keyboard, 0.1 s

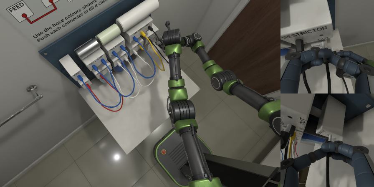R 151 872 590, -96 27 -5, 21 83 51, 0, tips 0 -8 128, 12 -2 126, -12 14 131. L 140 792 580, -38 81 45, 89 18 42, 0, tips 0 8 130, 12 0 128, -12 -15 132. Base. Camera 991, 2 96 29, 100 -2 0

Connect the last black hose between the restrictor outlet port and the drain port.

R> thumb 0 -4 4 index 0 3 2 middle 0 3 3
